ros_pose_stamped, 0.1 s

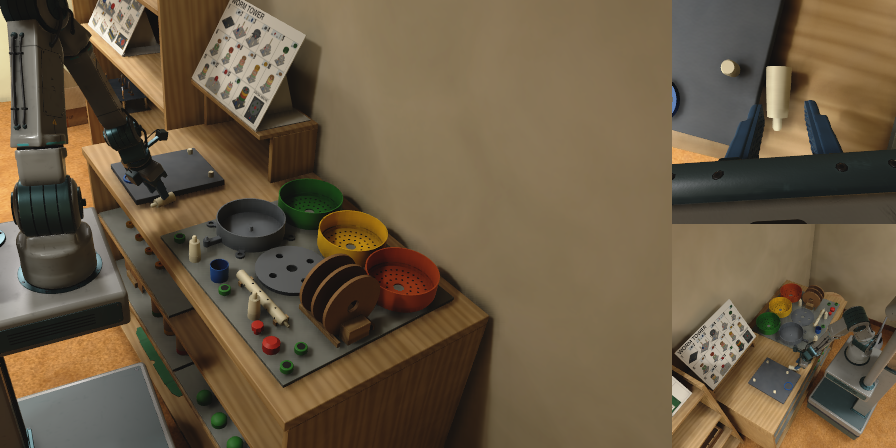R 340 280 56, 37 17 -91, 43 -90 0, 38. Camera 21 -1099 942, 45 69 -57, 87 -48 11
pose: {position: {x: 0.3396, y: 0.2800, z: 0.0561}, orientation: {x: -0.954, y: -0.214, z: -0.205, w: 0.046}}
gripper: {position: 0.0379}

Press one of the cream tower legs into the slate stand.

pose: {position: {x: 0.3396, y: 0.2802, z: 0.0540}, orientation: {x: -0.955, y: -0.208, z: -0.205, w: 0.044}}
